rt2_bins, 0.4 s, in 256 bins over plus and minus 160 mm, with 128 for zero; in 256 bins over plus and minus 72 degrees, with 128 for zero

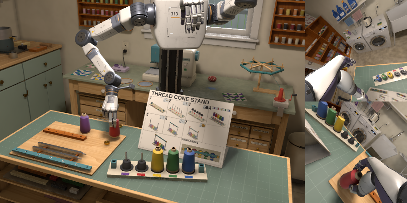R 318 -380 102, 1 0 -100, 98 -18 1, 40, tips 15 18 124, 24 74 126, 6 72 125, -10 40 60, -21 40 54. L 557 -96 635, 0 0 -100, -100 0 0, 96, tips 15 12 123, 21 -106 124, 4 -106 125, -13 -107 122, -28 -104 102. Base. Camera 1734 -419 840, -90 15 -40, 16 99 2

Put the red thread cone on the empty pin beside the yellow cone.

0 186 149 164 128 128 114 187 128 128 128 128 128 128 128 128 128 128 129 127 128 129 127 128 128 128 128 128 128 0 128 128 128 128 128 128 128 128 128 128 128 128 128 128 128 128 128 128
